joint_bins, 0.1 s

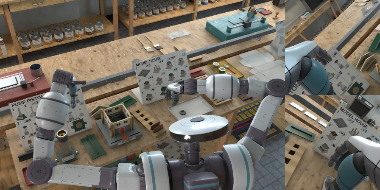R joints 148 45 -106 122 66 -61 68, 705 -53 162, 9 4 -99, 94 32 10, 34, tips 21 31 153, 33 85 155, 10 86 155. L joints 102 79 -33 104 80 -91 20, 661 540 304, 0 0 -100, -100 0 0, 119, tips 22 14 152, 30 -130 154, 6 -130 154. Torso joints 335. Camera -663 388 1449, 74 -14 -66, -16 -99 3

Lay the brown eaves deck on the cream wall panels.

129 135 125 125 132 132 117 74 128 128 128 128 128 128 128 128 128 128 128 128 128 128 128 128 255 128 128 128 128 128 128 128 128 128 128
